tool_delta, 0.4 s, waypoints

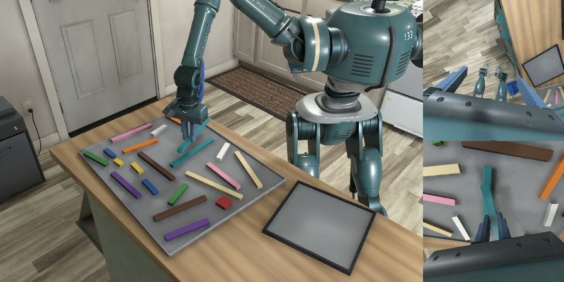R -71 681 953, -1 100 1, -90 -1 43, 16. L 641 420 671, 0 100 0, -99 0 -15, 110. Base. Camera 1602, 0 59 81, 100 0 0

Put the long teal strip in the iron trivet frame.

R511347497499500450494 L500500500 B500500500
